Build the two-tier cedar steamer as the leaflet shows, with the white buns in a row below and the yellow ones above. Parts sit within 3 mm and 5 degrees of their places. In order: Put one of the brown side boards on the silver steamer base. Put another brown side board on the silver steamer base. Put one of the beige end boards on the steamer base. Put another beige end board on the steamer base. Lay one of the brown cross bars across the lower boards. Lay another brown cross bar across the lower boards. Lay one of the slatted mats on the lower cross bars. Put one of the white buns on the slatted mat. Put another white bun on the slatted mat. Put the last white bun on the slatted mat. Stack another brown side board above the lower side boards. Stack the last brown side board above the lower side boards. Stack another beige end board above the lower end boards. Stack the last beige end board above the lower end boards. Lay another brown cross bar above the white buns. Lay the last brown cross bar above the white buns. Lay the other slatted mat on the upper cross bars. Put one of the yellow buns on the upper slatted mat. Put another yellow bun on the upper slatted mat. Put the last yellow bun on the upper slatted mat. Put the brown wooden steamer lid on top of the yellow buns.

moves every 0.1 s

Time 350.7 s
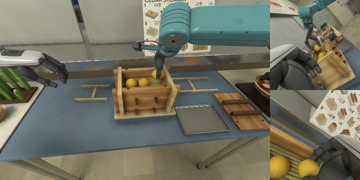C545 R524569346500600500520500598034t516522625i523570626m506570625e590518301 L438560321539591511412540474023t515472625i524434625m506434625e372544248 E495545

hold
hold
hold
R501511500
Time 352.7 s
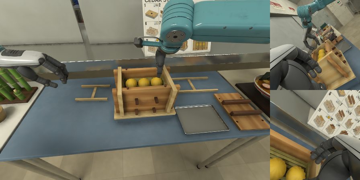C545 R526564347500600500519500598049t515515625i523578626m506578625e591516299 L438560321539591511413541474023t515472625i524434625m506434625e372544248 E495545

R549503520500494500500
R560521523499493500500e544520479
R560524523500492500500e540520477
R560525519500492500500e537520475
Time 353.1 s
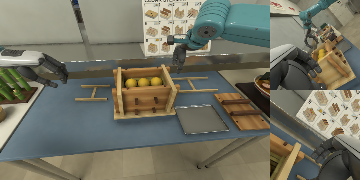C545 R545567355500600499511500599051t515514625i523580625m506579625e608523291 L438560321539591511412541474023t515472625i524434625m506434625e372544248 E495545

R562526515500493500500
R563526509500495500500
R563526502501495500500
R562525495501496500500
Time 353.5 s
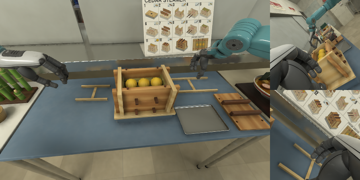C545 R575580361500600500500500600051t515514625i523580625m506579625e622532279 L438561321539591511413541474023t515472625i524434625m506434625e372544248 E495545

R562525490500497500500
R562524486500497500500
R562524482500497500500
R560523478
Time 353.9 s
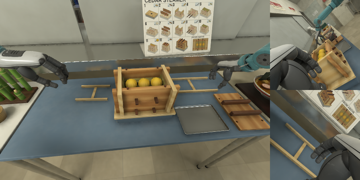C545 R602591356500600500495500600051t515514625i523580625m506579625e631538264 L438561321539591511413541474023t515472625i524434625m506434625e372544248 E495545

R559523476500499500500
R558523474
R557522474500499500500
R546518478
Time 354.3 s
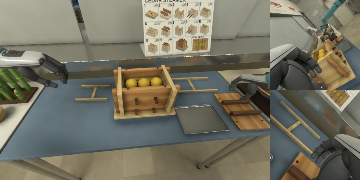C545 R627600345500600500494500600051t515514625i523580625m506579625e636541250 L438561321539591511413541474023t515472625i524434625m506434625e372544248 E495545

R533513484
R517507491
R506502497
hold
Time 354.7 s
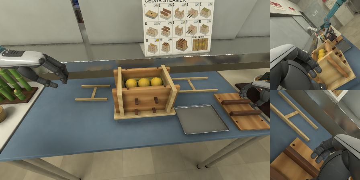C545 R636604341500600500494500600051t515514625i523580625m506579625e636541246 L438561321539591511412541474023t515472625i524434625m506434625e372544248 E495545

hold
R499502501t500498500i500501500m500502500
R499504500t500493500i500507500m500508500
R500505500t500487500i500512500m500513500
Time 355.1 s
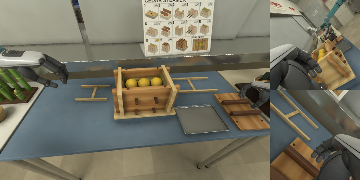C545 R636605341500600500494500600059t515510625i523584626m506584625e636541247 L438561321539591511412541474023t515472625i524434625m506434625e372544248 E495545

R500505500t500484500i500516500m500516500
R500505500t500484499i500515500m500517500
R500505500t500488499i500509500m500512500
R500505500t500493499i500504500
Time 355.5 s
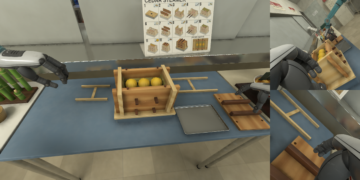C545 R636607341500600500494500600096t515491624i524602626m506603626e636542247 L438561321539591511412541474023t515472625i524434625m506434625e372544248 E495545

R500505500i500503499
R500505500
R499505500
R499505500
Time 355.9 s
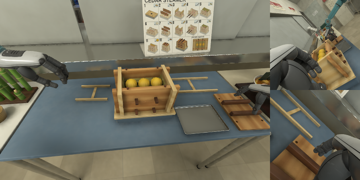C545 R636609341500600500494500600096t515490624i523601626m506604626e636542248 L438561321539591511412541474023t515472625i524434625m506434625e372544248 E495545

R500505500
R500505500
R500505500
R500505500
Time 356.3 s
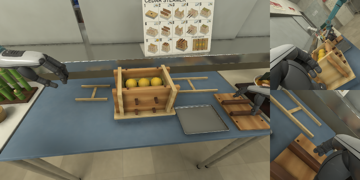C545 R636611341500600500494500600096t515489624i523601626m506604626e636542248 L438561321539591511412541474023t515472625i524434625m506434625e372544248 E495545

R500506500
R500514500
R500521500
R500515500
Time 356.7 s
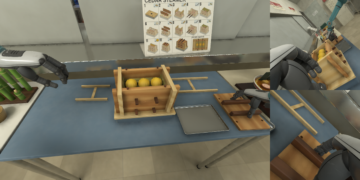C545 R636618341500600500493500600096t515489624i523601626m506604626e636543250 L438561321539591511412541474023t515472625i524434625m506434625e372544248 E495545

hold
hold
Rt500505501m500498500
Rt500507501m500496500
Rm500496499
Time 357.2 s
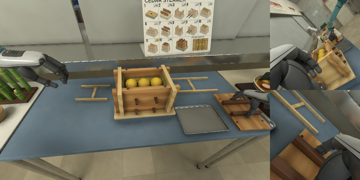C545 R636618341500600500494500600092t515494624i523602626m506601625e636543250 L438561321539591511412541474023t515472625i524434625m506434625e372544248 E495545

Rt500499500m500496500
Rt500498500m500495500
Rm500494500
Rm500495500
